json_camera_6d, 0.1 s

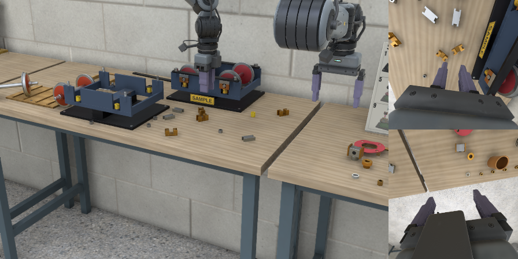R 365 -79 1281, 1 92 39, 88 18 -44, 94. L 44 -145 1704, 0 92 39, 52 -34 79, 29. Base. Camera 638, 0 -92 -39
{"right": {"position": [0.365, -0.079, 1.281], "rotation": [0.478, -0.345, 0.808, 0.878, 0.183, -0.442], "gripper": 0.094}, "left": {"position": [0.044, -0.145, 1.704], "rotation": [-0.857, -0.202, 0.474, 0.515, -0.336, 0.789], "gripper": 0.029}, "base": [0.000, 0.000, 0.000]}

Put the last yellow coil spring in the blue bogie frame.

{"right": {"position": [0.365, -0.079, 1.281], "rotation": [0.478, -0.346, 0.807, 0.878, 0.184, -0.442], "gripper": 0.094}, "left": {"position": [0.096, -0.137, 1.706], "rotation": [-0.857, -0.202, 0.475, 0.516, -0.336, 0.788], "gripper": 0.029}, "base": [0.000, 0.000, 0.000]}
